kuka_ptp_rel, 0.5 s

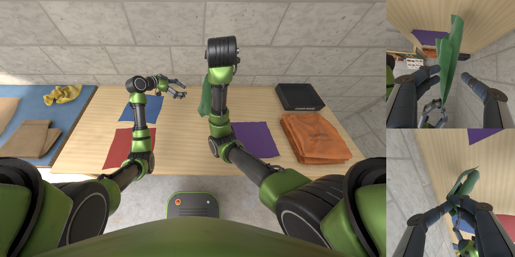R joints -20 41 121 -24 -100 -169, 630 -90 402, 41 -1 -91, -90 15 -40, 0, tips 0 -4 141, 12 5 144, -12 5 144. L joints 3 25 105 45 -74 -144, 646 55 288, 5 -89 -46, 100 5 1, 39, tips 0 29 146, 12 -27 147, -12 -27 147. Torso joints 580. Base. Head 0 58. Camera 104 1 771, 53 0 -85, 0 -100 0

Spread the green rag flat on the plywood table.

L: PTP_REL {A1 -6.81, A2 1.04, A3 -0.32, A4 -5.41, A5 3.31, A6 4.55}
L: GRIP(39.1)
